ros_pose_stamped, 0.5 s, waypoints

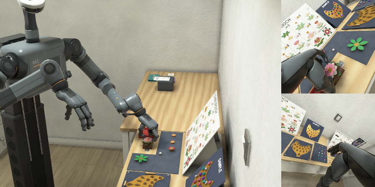R 540 -239 356, 0 0 -100, 100 0 0, 96, tips 17 -13 122, 29 106 123, 6 107 125, -18 107 121. L 551 253 37, -1 1 -100, -100 -4 1, 28, tips 17 -16 107, 27 -77 109, 6 -43 75, -13 -40 67. Base. Camera 1413 -1120 967, -51 77 -38, 84 55 -2
right_pose: {position: {x: 0.5397, y: -0.2388, z: 0.3562}, orientation: {x: -0.707, y: -0.707, z: 0.000, w: 0.000}}
right_gripper: {position: 0.0960}
right_thumb: {thumb_x: 0.0168, thumb_y: -0.0127, thumb_z: 0.1219}
right_index: {index_x: 0.0291, index_y: 0.1060, index_z: 0.1235}
right_middle: {middle_x: 0.0056, middle_y: 0.1070, middle_z: 0.1246}
right_ring: {ring_x: -0.0180, ring_y: 0.1068, ring_z: 0.1211}
left_pose: {position: {x: 0.5510, y: 0.2527, z: 0.0367}, orientation: {x: 0.722, y: -0.692, z: -0.006, w: 0.001}}
left_gripper: {position: 0.0277}
left_thumb: {thumb_x: 0.0171, thumb_y: -0.0159, thumb_z: 0.1075}
left_index: {index_x: 0.0267, index_y: -0.0767, index_z: 0.1087}
left_middle: {middle_x: 0.0056, middle_y: -0.0435, middle_z: 0.0748}
left_ring: {ring_x: -0.0131, ring_y: -0.0400, ring_z: 0.0666}
base: {forward: 0.0000, left: 0.0000, turn_left: 0.000}

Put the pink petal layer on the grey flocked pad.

right_pose: {position: {x: 0.5392, y: -0.2378, z: 0.3566}, orientation: {x: -0.707, y: -0.707, z: 0.000, w: 0.000}}
left_pose: {position: {x: 0.5511, y: 0.2521, z: 0.0359}, orientation: {x: 0.720, y: -0.693, z: -0.006, w: 0.004}}
left_gripper: {position: 0.0174}
left_thumb: {thumb_x: 0.0172, thumb_y: -0.0220, thumb_z: 0.1075}
left_index: {index_x: 0.0253, index_y: -0.0675, index_z: 0.1087}
left_middle: {middle_x: 0.0056, middle_y: -0.0435, middle_z: 0.0749}
left_ring: {ring_x: -0.0131, ring_y: -0.0400, ring_z: 0.0667}
base: {forward: 0.0003, left: 0.0001, turn_left: 0.000}
